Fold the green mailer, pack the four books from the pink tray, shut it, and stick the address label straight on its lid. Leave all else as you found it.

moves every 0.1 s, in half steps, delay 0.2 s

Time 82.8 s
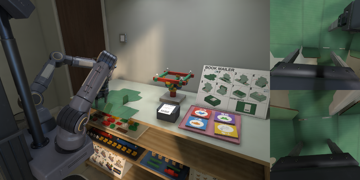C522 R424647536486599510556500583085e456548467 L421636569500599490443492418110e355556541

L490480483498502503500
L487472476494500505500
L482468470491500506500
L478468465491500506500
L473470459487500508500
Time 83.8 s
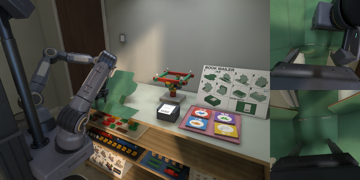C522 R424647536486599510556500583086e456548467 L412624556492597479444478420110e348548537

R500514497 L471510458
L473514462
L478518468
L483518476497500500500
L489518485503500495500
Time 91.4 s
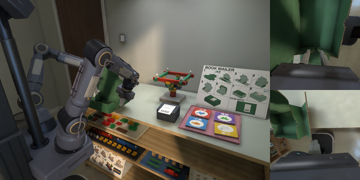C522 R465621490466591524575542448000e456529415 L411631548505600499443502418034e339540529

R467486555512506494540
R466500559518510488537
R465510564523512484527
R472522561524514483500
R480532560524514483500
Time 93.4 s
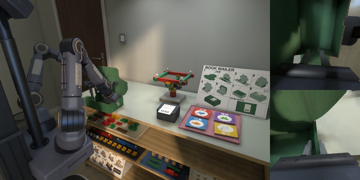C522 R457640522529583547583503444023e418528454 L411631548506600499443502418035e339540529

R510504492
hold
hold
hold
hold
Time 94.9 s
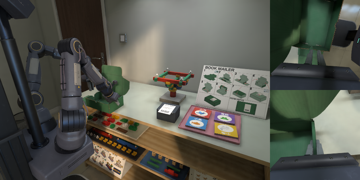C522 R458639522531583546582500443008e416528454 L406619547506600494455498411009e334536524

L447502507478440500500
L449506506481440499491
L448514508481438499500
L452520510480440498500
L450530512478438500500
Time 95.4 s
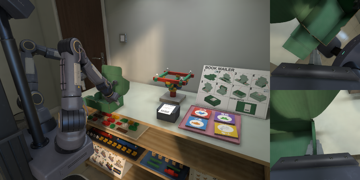C522 R458639522531583546582500443008e416528454 L391619549515597481511480403000e323533519

L452540510480438501500
L453546511481440499500
L455548512481442499500
L463540511486452500500
L474528506491466499500
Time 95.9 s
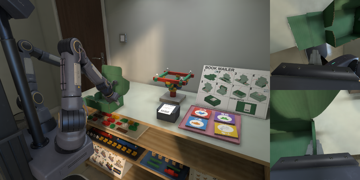C522 R458639522531583545582500443008e416528454 L377629552529592475562462431000e317533517

L486514502496482499500
hold
hold
hold
hold
hold
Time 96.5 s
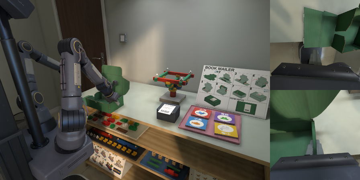C522 R458639522531583545582500443008e416528454 L373635554535591476575458448000e315534518

hold
L502498497
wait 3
L483512517
L466528535
L458546536
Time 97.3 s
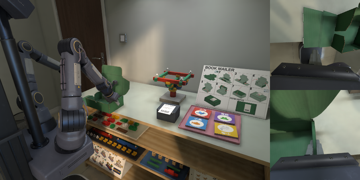C522 R458639522531583545582500443008e416528454 L372636556535591476574458448000e315535519

L461556529
L476558513
L494556501
L509536491
L514516488
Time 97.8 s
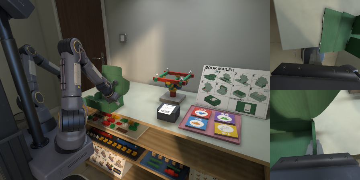C522 R458639522531583545582500443008e416528454 L364650562535591476574458448000e314542528

L515502489
L514494490
L509476494
L505456493
L509438491
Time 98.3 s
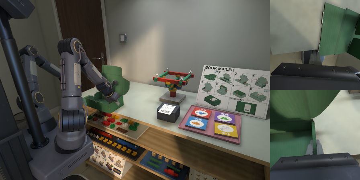C522 R458639522531583545582500443008e416528454 L367651560535591476575458448000e315542528

L515428489
L524424483
L532422476
L541428470
L548434465500500500515
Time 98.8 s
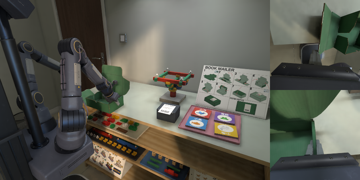C522 R458639522531583545582500443008e416528454 L371634557535591476575458448000e315535519

L553444466
L553458473501500498535
L557472481505498493500
L563486483511494491540
L568498486518490488527
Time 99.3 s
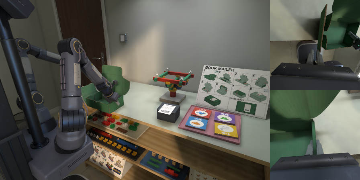C522 R458639522532584545582500443008e416528454 L384619550535591477574458448016e317530511

L570508490521488483517
L568520496523486482500
L562532502524486483500
L558538504526486484500
L554542506526484484495
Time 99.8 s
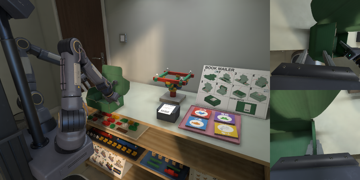C522 R458639522532584545582500443008e416528454 L402621547548588497574457448054e319529510

L541542514526486487500
L524542522525488493493
L513542519524492504500
L509540516522496513493
L501532513522498518500
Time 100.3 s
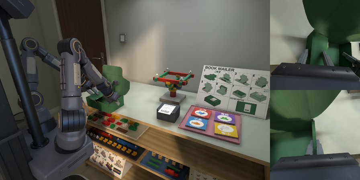C522 R458639522532584545582500442008e415528454 L413632551556580522576461447048e329530514

L497526508520498521492
L494520508516498523493
L497518505514500522490
L491514509516500523500
L485506511515500520500
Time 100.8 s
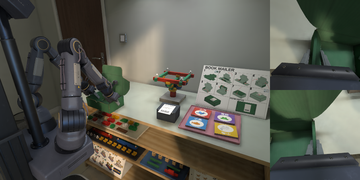C522 R459639522532584545582499442008e415528454 L414640554542583537581484443034e353527504

L486500510510498514500
L488500506504498508500
L492500504503498502475
hold
hold
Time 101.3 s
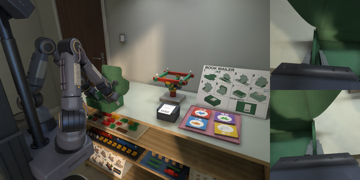C522 R458639522532584545582500443008e415528455 L412641555532584544582499442021e365528494

L500500500
hold
L500498500499500502500
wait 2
R502508494499498502508 L500500500499500502508
R502512494 L500504500
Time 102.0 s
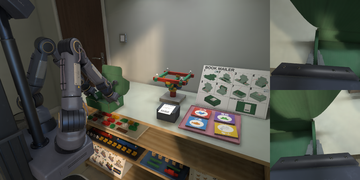C522 R458639522532584545582500443008e416528454 L411640556532584545582500442009e365527493

R502518494 L500510500
R502522494499500502508 L498516499
R500526493499498502500 L498520499499498502508
R502524494 L498522499
R501522496 L498520499500500500508
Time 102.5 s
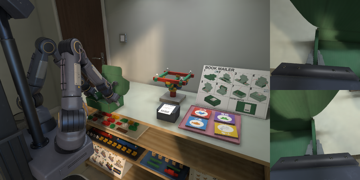C522 R458642522532584545582500443009e415529457 L411642556531584545582500443010e367528494

R501520496 L497518500
R501520496 L497520500
R502522497 L497522500
R502524497 L499526502
R502526497 L499526502
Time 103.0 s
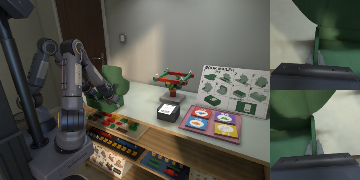C522 R458644522531584544582500443009e417530458 L411644555531585544582500442010e368529495

R503528500 L499528502
R503528500
hold
L499526504
hold
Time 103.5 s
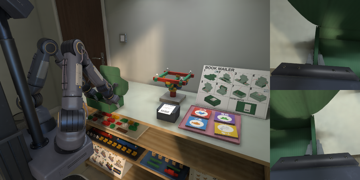C522 R458644521530585543582500443009e418530458 L411644555530586542582500442010e368529496

hold
R504518501 L499518504
R503508500 L499510504
R504500501 L499502504
R507496500 L504496505
R523496494 L521496498
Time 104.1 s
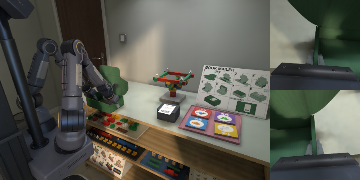C522 R458644521530585543582500443009e417530458 L411644555530585543582500442010e367529496

R541498487 L538498490
R560498481 L556500483
R569500478 L564500481
R572500477 L567500481
R572500477 L570502480e541520480
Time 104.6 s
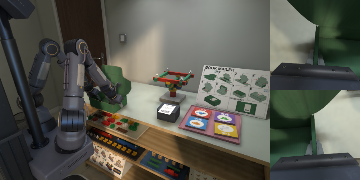C522 R468643519531584545582500443009e427529455 L421643553531584544582500443010e375531490

R575500477 L570502480501498498500e541522480
R574500478 L569502482e541524480
R575500479 L570500480e542526478
R571500479 L567500481e538526480
R560502481 L557502484e533524484
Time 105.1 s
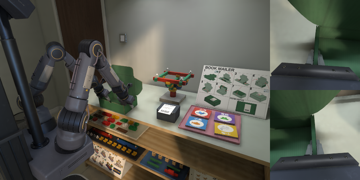C522 R488643514531584545582500443009e447531448 L441643548531584544582500443010e385537485

R546504486 L542504488e528522488
R526504491 L521504495e518514491
L506504499e510508492
Le506506495
hold
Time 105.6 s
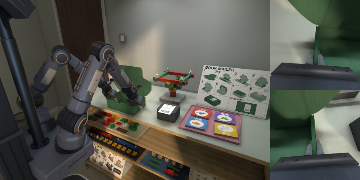C522 R499643511530584544582500443009e455533443 L452643545530585544582500443010e389540483

hold
R503502500501500498510 L497502500503500500510
R503502500501500498506 L497502500503500500506
hold
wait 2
R500500497 L498502499
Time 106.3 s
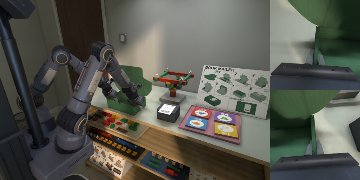C522 R499643511530584544583500444009e456533443 L452643545530585544582500443019e389540483

R500500497501498498508 L498502499503500500508
R498498499 L498500499
R497492498502500501500 L497494498
R495476494 L493476495501500498500
R492456490 L493456493
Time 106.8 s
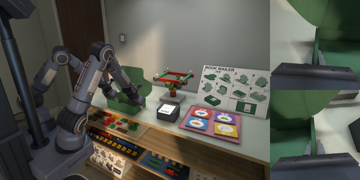C522 R500643511531584545583499444015e455533443 L452643545530584545583500444016e390541482

R488438489 L491440489
R483428486498494499500 L487430484499504502500
R468434483490476498500 L481434475499522509500
R454444482483456496500 L476444464497540515500
R445460484479444495500 L471460461496552519500
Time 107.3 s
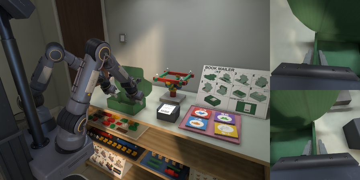C522 R498631508530584545584500445023e452528431 L451631542531584544582500443024e382534480

R441474483476440496500 L470474459496558524500
R441482483476440496500 L471480461496560524500
R442482482476438496500 L473480459494560523500
R444480483476438496500 L470482459494558523500
R445480481476438496500 L468482458496560524500
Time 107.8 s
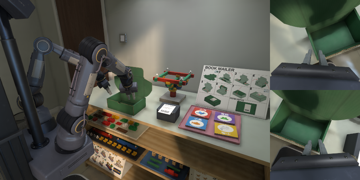C522 R482620503511592537599489499023e452527417 L443620531531592524539511409024e361526494

R445482481476440496500 L470482459496560524500
R446480479476438496500 L469480461494560523500
R446482479476438496500 L469480461494558523500
R446482479476440496500 L467480460496558524500
R455482481478448497500 L471482465495552521500
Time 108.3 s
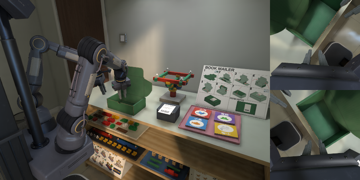C522 R469615498499598520585490552023e451526417 L436616521519598507487509401024e355526499

R464484485482458497500 L475486473495544518500
R479492492491476499500 L484492484498526510500
hold
hold
hold
